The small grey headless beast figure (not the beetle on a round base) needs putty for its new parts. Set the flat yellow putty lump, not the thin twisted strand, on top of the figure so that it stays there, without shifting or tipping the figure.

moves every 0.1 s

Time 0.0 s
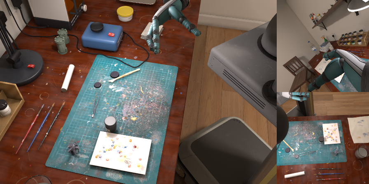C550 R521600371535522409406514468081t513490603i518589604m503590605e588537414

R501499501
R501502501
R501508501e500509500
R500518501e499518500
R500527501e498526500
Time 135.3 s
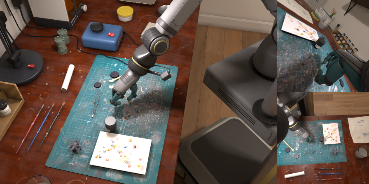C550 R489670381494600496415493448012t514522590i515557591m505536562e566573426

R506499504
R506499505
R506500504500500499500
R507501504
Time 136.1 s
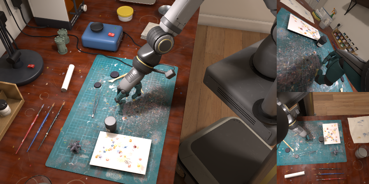C550 R492670383495600496415494448012t514522590i515557591m505536562e567572427

R503503503
hold
hold
R501500501
hold
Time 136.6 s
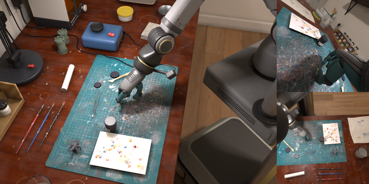C550 R493671384495600496415494448012t514522590i515557591m505536562e567573428

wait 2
R501499501
R502500502
R502499503
R503499504
R503499504
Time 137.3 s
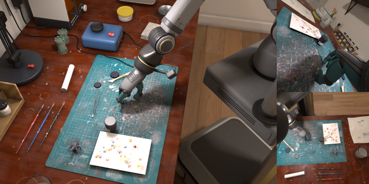C550 R493672384495600496415494448012t514522590i515557591m505536562e568573428

R504499504
R503499504
R503499503t500500501
R502499503
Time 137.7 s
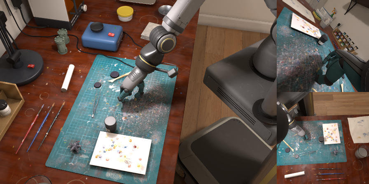C550 R494671385495600496415494448012t514522590i515557591m505536562e568572429

hold
hold
R501499501
Rt500500499
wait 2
R501499502
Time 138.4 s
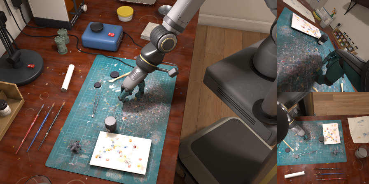C550 R495671385495600496415494448012t514522590i515557591m505536562e569572429

R503500502
R504501503
R504501503
R504502503
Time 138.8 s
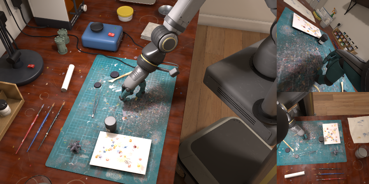C550 R495672386495600496415494448012t514522590i515557591m505536562e569572430

R504502503
R504502503
R503501503
hold
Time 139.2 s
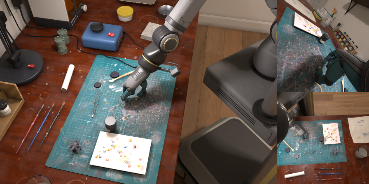C550 R496672387495600496415494448012t514522590i515557591m505536562e569572430

R502500502
hold
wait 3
R502500502
R502500503
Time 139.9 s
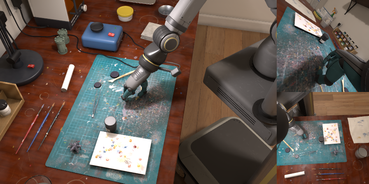C550 R497673387495600496415494448012t514522590i515557591m505536562e569572430

R503500504
R503500504
R503500503
R502500503
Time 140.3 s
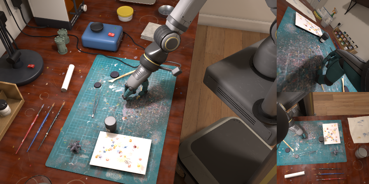C550 R498673388495600496415494448012t514522590i515557591m505536562e570572431

hold
hold
hold
hold
R501499500499500502500t500505500i500496500
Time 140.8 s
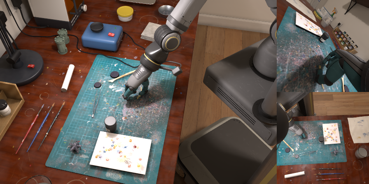C550 R498673388495600496415494448012t514522590i515557591m505536562e570572432

R502498500498500503500
R503498499498500504500i500495500
R503498499497500504500i500495500
R503499499497500505500
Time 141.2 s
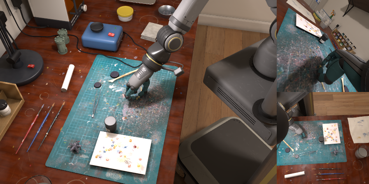C550 R498673388491599494415489448004t514527590i515551592m505536562e571572432

R503499500497500505500t500501500i500497500
R503499499497500505500t500502500
R503498499497500504500i500499500
R503498500t500499500i500499500
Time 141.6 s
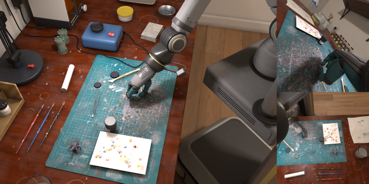C550 R499672387486599491416483449002t514529590i515549592m505536562e571572434

R503499501t500500499i500498499m500500498
Rt501500500i500499500m500501500
R502500501t500502500m500500499
Ri500499500m500500499
Ri500501500m500500501
Ri500501500
